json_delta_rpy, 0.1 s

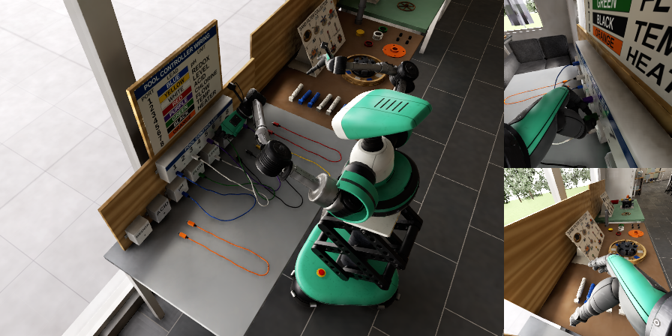R 494 -399 264, 70 1 -71, 1 -100 0, 96, tips 15 -12 123, 21 106 124, 4 106 125, -13 107 122, -28 104 102. L 663 142 212, 53 2 -85, 4 -100 -1, 0, tips 18 -38 124, 16 -60 125, 7 -45 64, -10 -42 58, -22 -41 52. Base. Camera -14 975 1353, 32 -52 -79, -85 -53 0

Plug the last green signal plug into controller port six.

{"left": {"position": {"x": 2.3, "y": -0.2, "z": 0.2}, "rotation": {"roll": -0.2, "pitch": -0.1, "yaw": 0.4}, "thumb": {"thumb_x": 0.2, "thumb_y": -1.0, "thumb_z": -0.3}, "middle": {"middle_x": 0.0, "middle_y": 0.1, "middle_z": -1.3}}}
